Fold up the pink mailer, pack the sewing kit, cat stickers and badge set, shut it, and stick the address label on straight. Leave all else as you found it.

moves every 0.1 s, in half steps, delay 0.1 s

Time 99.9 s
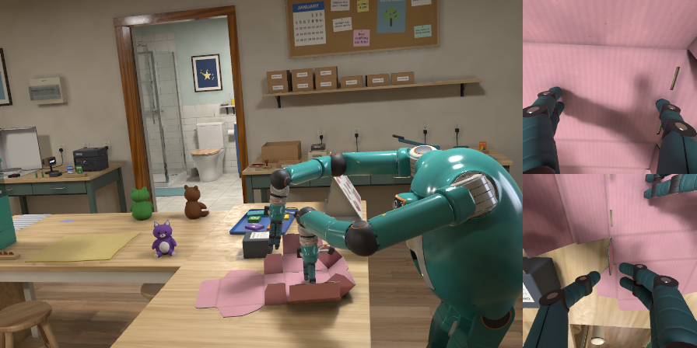C512 R497652677482598501498501400027t500478646i512521647m488521647e563595726 L526678637499600500500500400126t500576645i512426646m488426646e558616570

hold
R499504498 Lm500504502
R501506497
hold
hold
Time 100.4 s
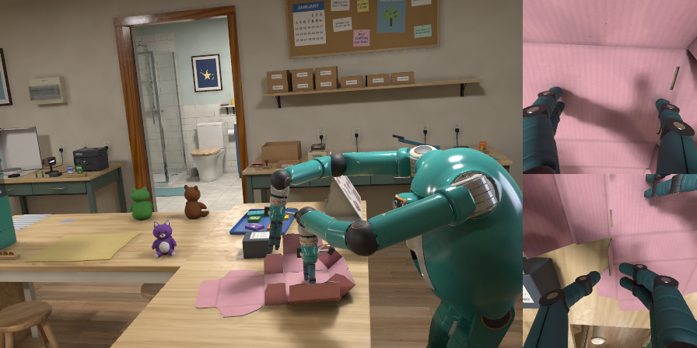C512 R497652677482598501498501400027t500478646i512521647m488521647e563596726 L526678637499600499500499400126t500575646i512426646m488426647e558615570

R497504499
R496518500500498500500
R494536501e498512496
R491544500500498500500e499516494 Lt500496501i500507503
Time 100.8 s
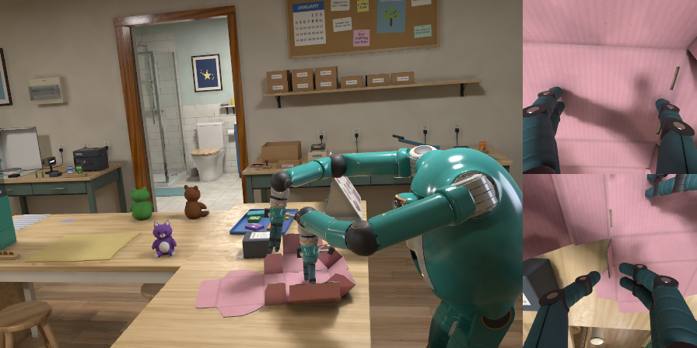C512 R497654677482598501499501400027t500478646i512521647m488521647e563596726 L526678637499600499500499400126t500575646i512426646m488426647e558615570

R488542499e498518492
R489542501500498500500
R492542502
R494526501
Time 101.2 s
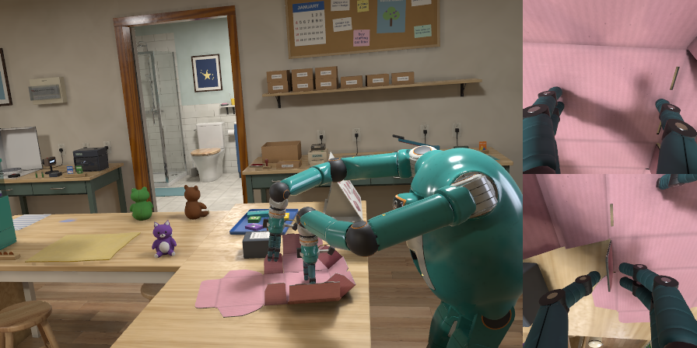C512 R495664677482598501500501400027t500478646i512521647m488521647e562600724 L526678637499600499500499400126t500575645i512425647m488426647e558616570

hold
Lm500505502
Lt500497502i500508503
hold
hold
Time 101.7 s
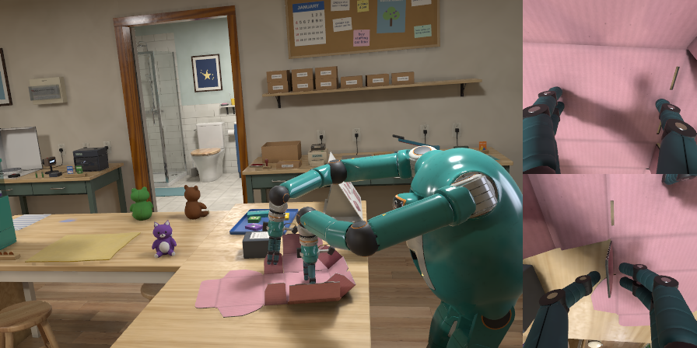C512 R494666677482598501500501400027t500478646i512521647m488521647e562602724 L526678637499600499500499400126t500575645i512426647m488426647e558616570

Rt500505500i500495500m500494500
hold
Rt500505500i500495500m500494500
Rt500505500i500495500m500494500
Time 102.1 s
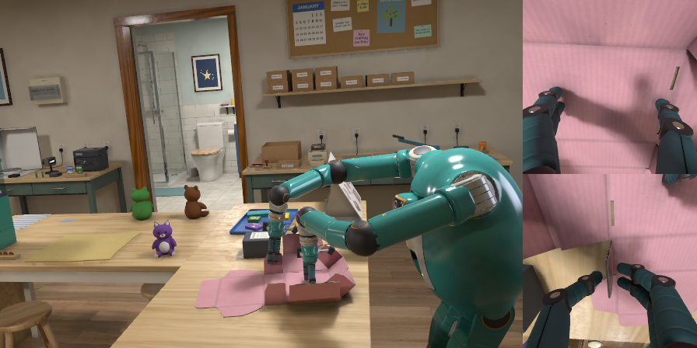C512 R494666677482598501500501400018t500482646i512517647m488517647e562602724 L526678637499600499500499400126t500575646i512426647m488426647e558616570

Rt500505500i500495500m500494500
Rt500505500i500495500m500494500
Rt500505500i500495500m500494500
Rt500505500i500495500m500494500
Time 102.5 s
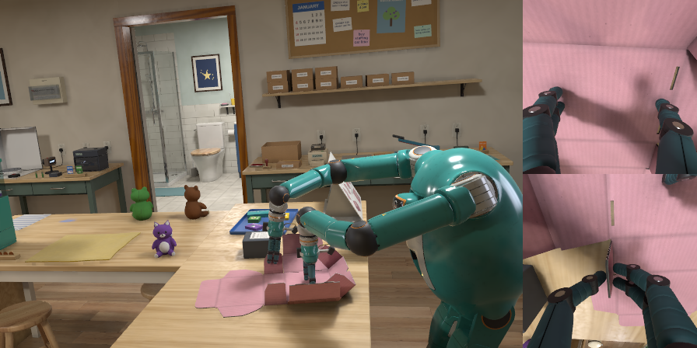C512 R494666677482598501500501400008t500487646i512512647m488511647e562602724 L526678637499600499500499400126t500575646i512426647m488426647e558616570

Rt500505500i500495500m500494499 Lt500497500i500508502
Rt500503500i500495500m500498499 Lm500504501
Rt500503498i500498499m500496498
Rt500508496i500495497m500493497 Lt500496501
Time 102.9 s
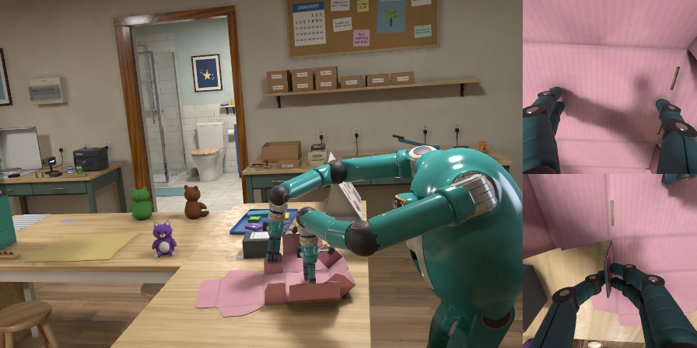C512 R494666677482598501500501400000t500490646i512508647m488508647e562602724 L526678637499600499500499400126t500575645i512426646m488426646e558616570

Rt500513493i500492495m500489495
Ri500491496 Lt500496502
R508496498499500507500m500489495 Li500508503m500505502
R526486493501500522500
R542484494500500530500 Lt500496502
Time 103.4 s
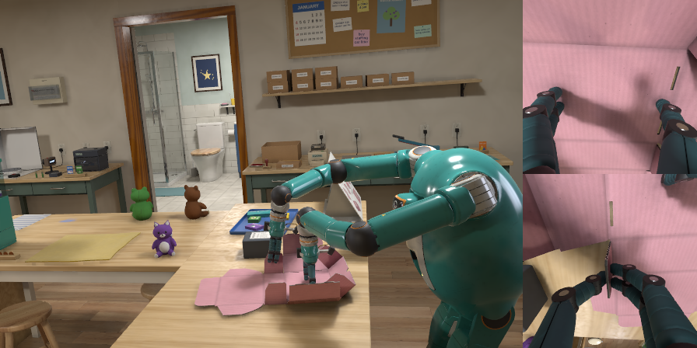C512 R495666677478597501500501400000t500491645i512507646m488507647e563602725 L526678637499600499500499400126t500575645i512426646m488426646e558616570

R552486495500500525500
R554490499499500514500 Lt500496502i500508504
R555498498498500505500
R555510498
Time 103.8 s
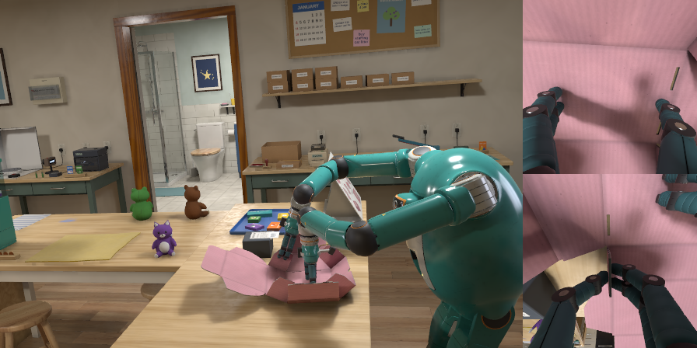C512 R504663676462593500500501400000t500491645i512507646m488506646e567601737 L526678638500600499498499400126t500575645i512426646m488426646e558616570

R554520499501500493500
R549532499500500487500
R543542500501500484500e504510503 Lm500505503
R530538502501500486500 Li500509503
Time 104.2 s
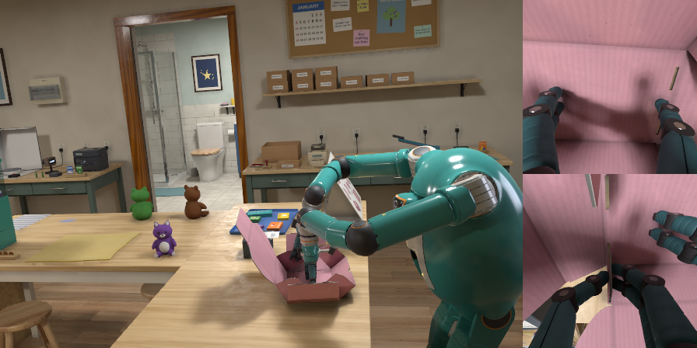C512 R515665676464593500500500400000t500492645i512508647m488506646e570602742 L526678638500600499497499400126t500575646i512425647m488426646e558615570

R514526501i500490495m500491497 Lm500506503
R504516500501500493500
Lt500498501m500506502
hold
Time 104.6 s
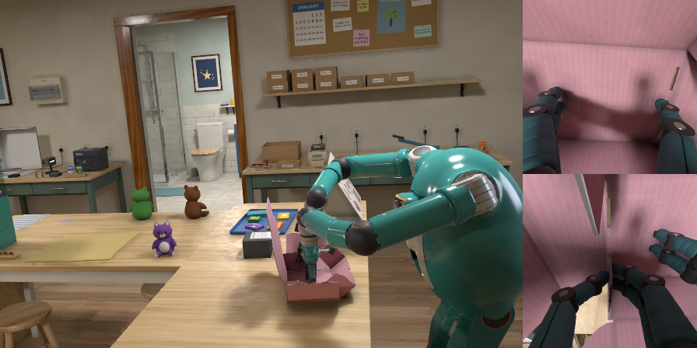C512 R519669676469595500500500400000t500492644i512508647m488506646e570602741 L526678638500600499498499400126t500575646i512426647m488426647e558615570

L501498493495494498500t500491500i500511500m500510500
L502462492496486500500t500488500i500513500m500513500
Ri500488494 L506426494498482501500t500489499
L506408499500482500500t500492499i500509499m500509499
